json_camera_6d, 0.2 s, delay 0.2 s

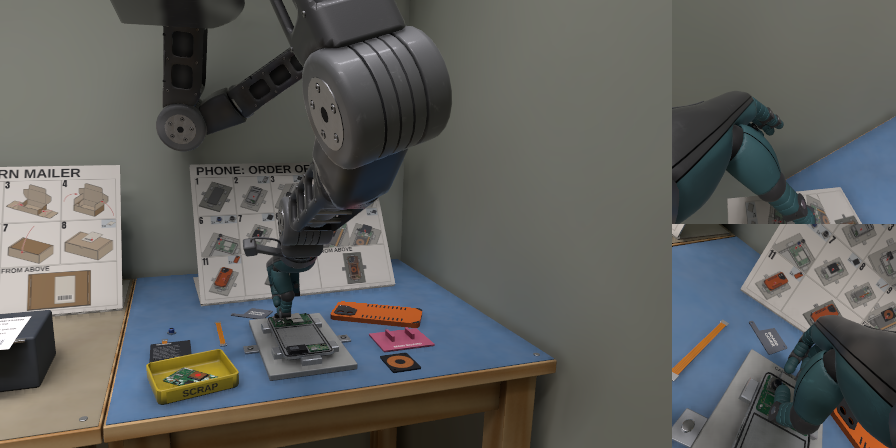R -96 154 916, -4 96 28, -29 -28 92, 8, tips 17 31 106, 18 63 108, 6 43 74, -10 40 66. L 99 -181 1092, -1 98 20, -95 5 -30, 96, tips 15 12 123, 21 -106 124, 4 -106 125, -13 -107 122. Base. Camera 368, 1 -98 -20
{"right": {"position": [-0.096, 0.154, 0.916], "rotation": [-0.957, 0.046, -0.287, -0.288, -0.278, 0.916], "gripper": 0.008, "thumb": [0.017, 0.031, 0.106], "index": [0.018, 0.063, 0.108], "middle": [0.006, 0.043, 0.074], "ring": [-0.010, 0.040, 0.066]}, "left": {"position": [0.099, -0.181, 1.092], "rotation": [0.299, 0.192, -0.935, -0.954, 0.051, -0.295], "gripper": 0.096, "thumb": [0.015, 0.012, 0.123], "index": [0.021, -0.106, 0.124], "middle": [0.004, -0.106, 0.125], "ring": [-0.013, -0.107, 0.122]}, "base": [0.000, 0.000, 0.000]}

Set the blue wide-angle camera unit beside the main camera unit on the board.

{"right": {"position": [-0.109, 0.148, 0.914], "rotation": [-0.980, 0.027, -0.196, -0.195, -0.282, 0.939], "gripper": 0.008, "thumb": [0.017, 0.030, 0.106], "index": [0.018, 0.064, 0.108], "middle": [0.006, 0.043, 0.074], "ring": [-0.010, 0.040, 0.066]}, "left": {"position": [0.098, -0.181, 1.092], "rotation": [0.299, 0.193, -0.934, -0.954, 0.051, -0.295], "gripper": 0.096, "thumb": [0.015, 0.012, 0.123], "index": [0.021, -0.106, 0.124], "middle": [0.004, -0.106, 0.125], "ring": [-0.013, -0.107, 0.122]}, "base": [0.000, 0.000, 0.000]}
